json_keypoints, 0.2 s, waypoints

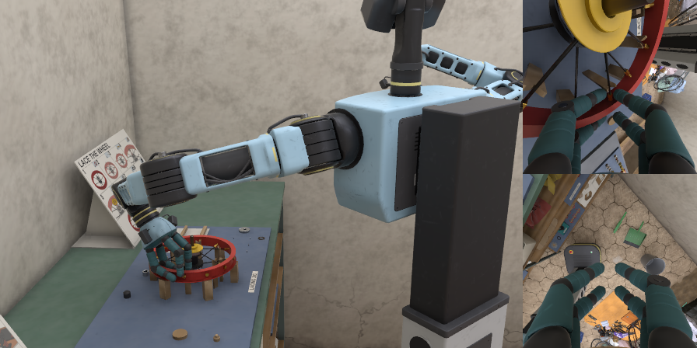R 333 -339 333, 0 0 -100, 1 -100 0, 13, tips 19 -14 131, 19 15 131, -19 15 131, -19 -14 131. L 367 383 89, -56 -23 -79, -66 -45 60, 9, tips 18 12 131, 19 -13 131, -19 -13 131, -19 12 131. Base. Camera -688 904 683, 77 -56 -30, -59 -81 -2
{"right": {"points": [333.4, -339.5, 453.0, 333.1, -323.1, 333.1, 333.3, -355.9, 333.0], "thumb": [19.0, -14.4, 130.7], "index": [18.6, 14.5, 131.0], "middle": [-18.6, 14.7, 130.6], "ring": [-18.6, -14.0, 130.7]}, "left": {"points": [434.7, 410.7, 184.1, 357.5, 376.5, 97.5, 376.4, 389.4, 80.3], "thumb": [18.4, 12.2, 130.7], "index": [18.6, -12.6, 131.0], "middle": [-18.6, -12.6, 131.1], "ring": [-18.6, 12.5, 131.1]}, "base": [0.0, 0.0, 0.000]}

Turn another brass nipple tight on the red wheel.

{"right": {"points": [332.5, -340.0, 453.1, 332.3, -323.6, 333.2, 332.4, -356.3, 333.1], "thumb": [19.1, -13.7, 130.8], "index": [18.6, 14.1, 131.0], "middle": [-18.6, 13.8, 130.5]}, "left": {"points": [440.0, 417.8, 172.5, 356.0, 378.5, 95.0, 374.0, 389.0, 75.4], "thumb": [18.4, 12.3, 130.1], "index": [18.6, -11.1, 130.6], "middle": [-18.6, -11.1, 130.7], "ring": [-18.6, 10.9, 130.7]}}
